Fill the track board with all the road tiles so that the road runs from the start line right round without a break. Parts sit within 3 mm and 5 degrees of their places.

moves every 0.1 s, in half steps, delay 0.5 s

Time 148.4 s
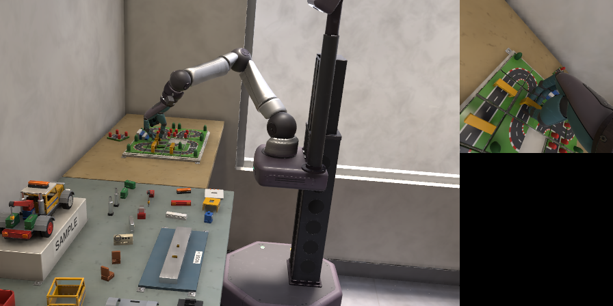C520 R437645678513598511401513505009t514534623i524559625m506558624r490542557l478541552e514578742

hold
hold
Ri500501500m500503500r500500501l500500501
Rt501500500i500501500m500503500r500499504l500499504
R502496499t501499500i500501500l500499503
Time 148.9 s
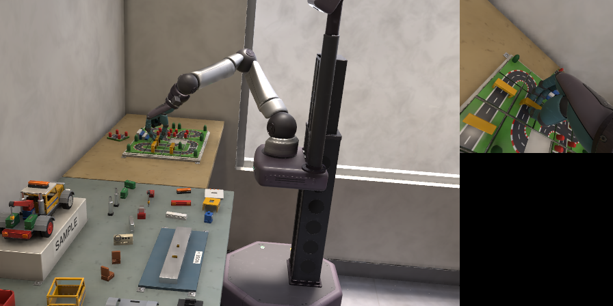C520 R438646679503600503400502504012t514532624i524560625m506559625r490542557l478541552e520579747

R502484499t501499501l500500503
R498472501r500500502l500500503
R488470510498498501500i500501500m500501500r500500502l501500502e502504506
R471478522t500501500r500499504l501499503e496516511
R442490543498496501500t499500500r500500502l501500501e486532517
R416496562498494501500t500499500r500500502l500500501e476542518
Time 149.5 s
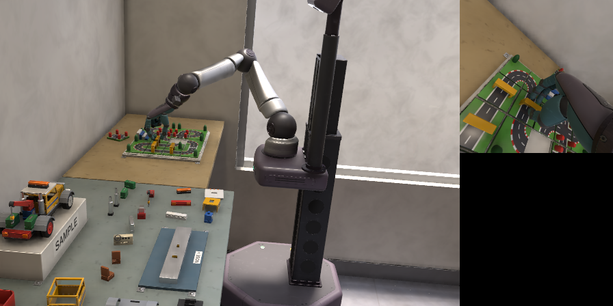C520 R438646679503600503400503504018t515531624i524563625m506563625r490541561l478540555e520579747

R397498576498492501500t500499500e467550517
R389498580497490503500i500499500e460554515
R389498582498490504500r500499501e455556509
R389500582498492504500t500501500e452556501
R391502581500492503500e448558494
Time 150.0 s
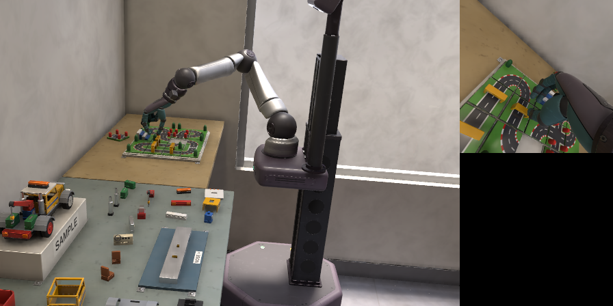C520 R432641683502600502400502502019t515530624i524564625m506564625r490541565l479539559e519583749

R395508574500492503500e446556488
R415516561500494503500e453550487
R441524544500496503500
R470520523
R489510509
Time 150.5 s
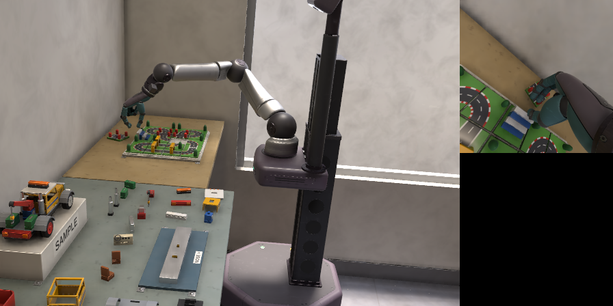C520 R407641701501600500400501496019t515530624i524563625m506564625r490540566l478540559e509595751

hold
hold
hold
hold
hold
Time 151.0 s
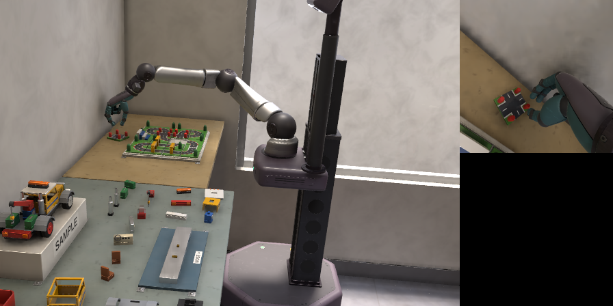C520 R392645712500600500400500492018t515530624i524563625m506564625r490540566l478540559e502603749

R502496499
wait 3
R503512497
R502528496
R502536496
R503534497t500505500i500496500m500496500
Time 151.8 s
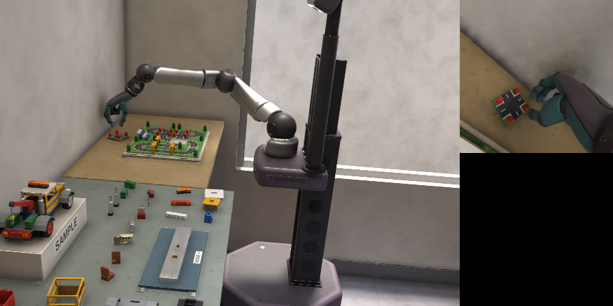C520 R392645712500600500400500492018t515530624i524563625m506564625r490540566l478540559e502602749

R503524500
R503514500t500505500i500496500m500496500
Rt500504500i500496500m500496500
R502502499t500503500i500496500m500496500
Rt500501499i499500500m500501500
Rt500505498i499499499m500499499r500501499l501500499
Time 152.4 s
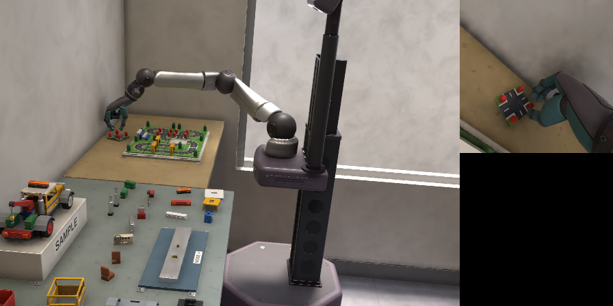C520 R392651711500600500400500492014t515532625i524561625m506562625r490540566l478540559e502604750

Rr500500497l501500498
Rt500503500m500499500l501500497
Rr500500497
R503488500l500500498
R503472500t501503499m500498499r500501498e499498498
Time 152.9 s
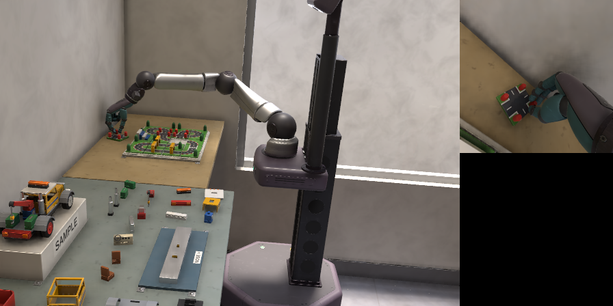C520 R392652711500600500400500492007t515536624i524558625m506559625r490540566l478540559e502604750

R509448498500498500500i500498500
R523426496500496500500
R550418492501492502500
R582424483503486503500e560458528
R608448480505482503500e577466540
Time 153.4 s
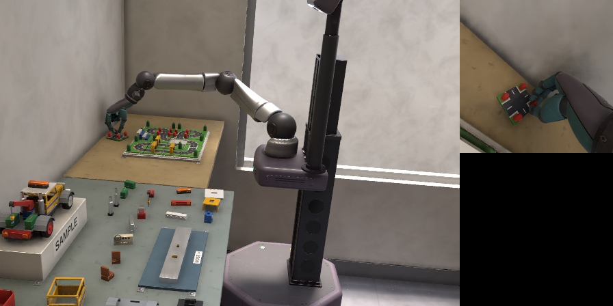C520 R392652711500600500400500492006t515538624i523558625m506559625r490540562l479540556e502604750

R620472478505480503500e585476546
R624490477505480503500t500504499r500501499l500501499e590482545
R626498476505480503500e590488542
R626500476507480502500e590490536
R627500477507480502500r500500499e589496532
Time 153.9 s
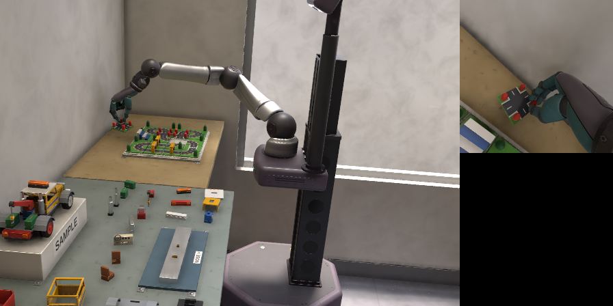C520 R402637709499600501401499486005t515538624i524558625m506558624r490541561l478540555e511596753

R624500477506480500500e590498529
R623500478504480502500e588506528
R608500480504484502500e576508522
R584500485504488502500
R553500489503492500500
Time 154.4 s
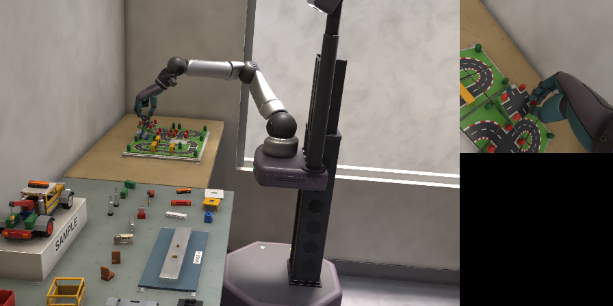C520 R428635705495600506404497471005t515538624i524558625m506558624r490542560l478541554e532593762

hold
R510500497499498498500
R502498499
hold
hold
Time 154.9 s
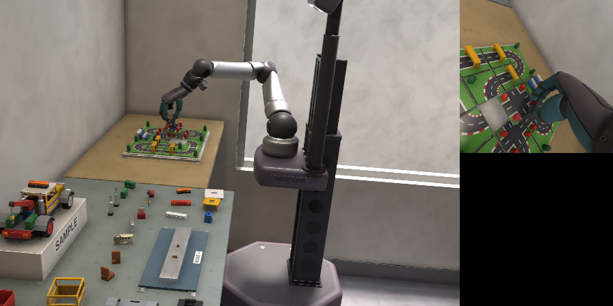C520 R451635701492599509408496460005t515538624i524558625m506558624r490541560l478541554e547594766

R498524501492494496500
R498548504482490494500
R498562504t499503499i500498499
R500554503490496498500e499544517
R503536500
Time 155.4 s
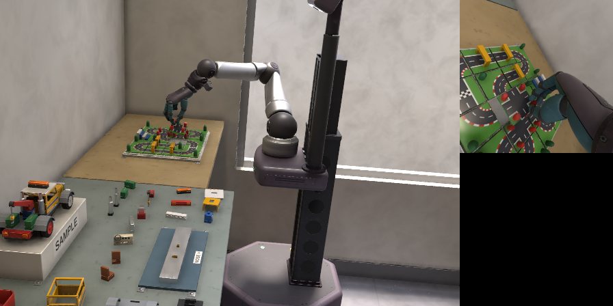C520 R453635700493599509409497459005t515538624i524558625m506558624r490541560l478541554e548594767

R502522499
R506512495
R508508491499500498500
R505512496492500494500
R497518505486500486500t500503499
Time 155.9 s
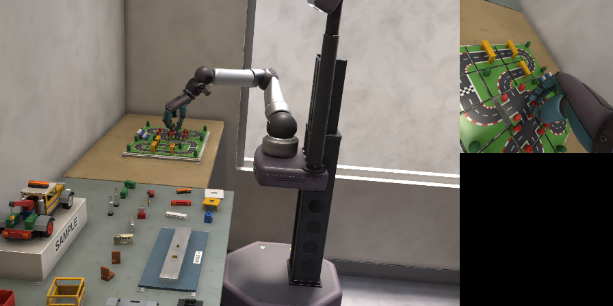C520 R452645701495600500411496455005t515538624i524557625m506558624r490541560l478541554e547604770

R495516507486500486500t500501500i500499500m500499500
Rt500499500i500501500m500501500
R500498500t500496500i500504500m500503500
Rt500495500i500506500m500505500
Ri500504500
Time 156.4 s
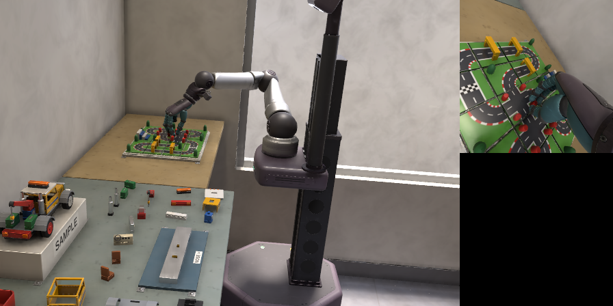C520 R453648700497600498411496455005t514538624i524557625m506559625r490541560l478541554e547606771

Rt500496500i500502500m500501500r500500502l500500502
Ri500501500r500498503l501498503
R502496499t501498500m500500501r500498503
R502486499r500499503l501499503
R502470499
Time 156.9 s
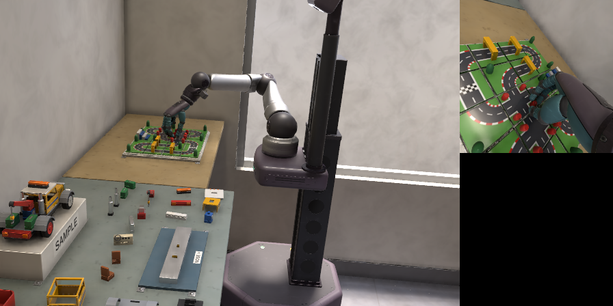C520 R452650701502600493411499455013t514534624i524561625m506563625r490541560l478541554e546608771

R502444499i500501501r500500502e498484494
R504422499501504502500t500494500i500507500m500506499r500500502l500500501e499472490
R508402494503512500500t500485500i500515500m500514499
R512392490506522500500r500501501
R517394483508534501500e521400456
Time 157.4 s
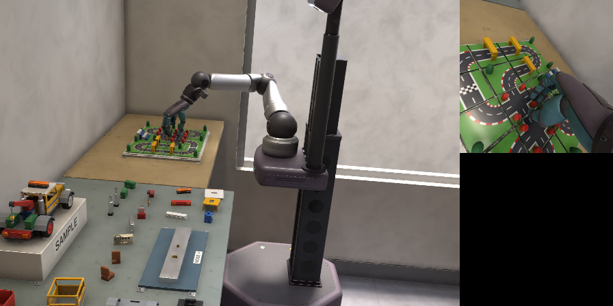C520 R452648701502600493411499455017t515531624i524563625m506564626r490540564l479539558e546607771

R517402480510540502500e526398450
R516422482510536502500e521414454
R513444487507526502500
R508468494503514500500
hold
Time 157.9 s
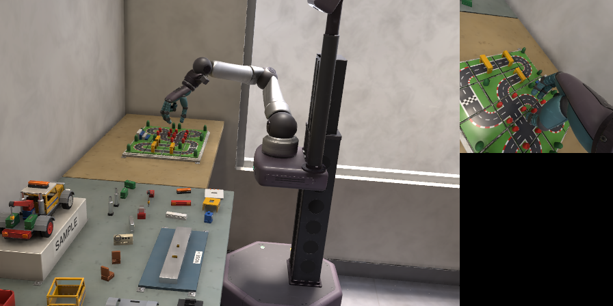C520 R453630700501600495407499463044t515518624i524577625m506576625r490540566l479539559e548594766

R502496499
hold
hold
hold
hold
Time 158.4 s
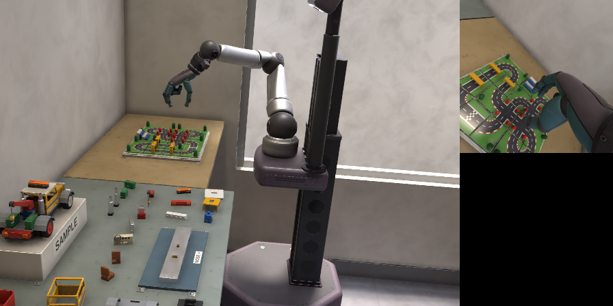C520 R456616697500600500401500483047t515516624i524578625m506578625r490540566l479539559e551581759

hold
R500500500
hold
hold
R503500500
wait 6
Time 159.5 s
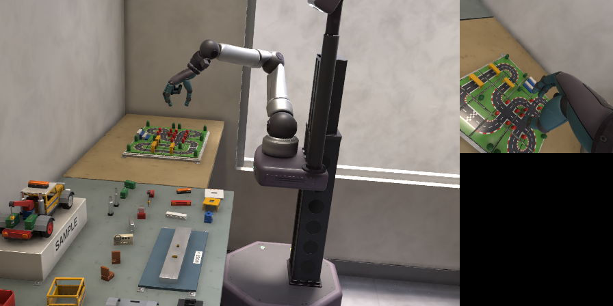C520 R456616697500600500401500483047t515516624i524578625m506578625r490540566l479539559e551581759

hold
hold
hold
hold
hold
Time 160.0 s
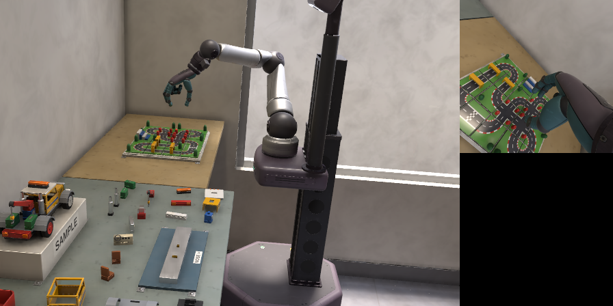C520 R456616697500600500401500483047t515516624i524578625m506578625r490540566l479539559e551581759

hold
hold
hold
hold
hold
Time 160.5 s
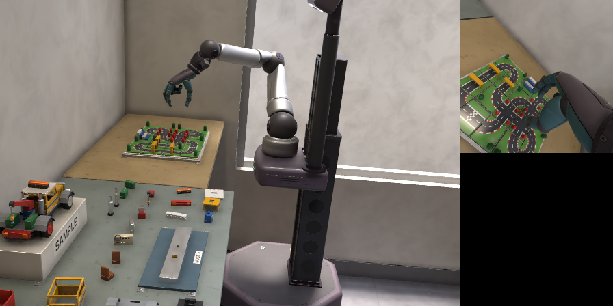C520 R456616697500600500401500483047t515516624i524578625m506578625r490540566l479539559e551581759

done
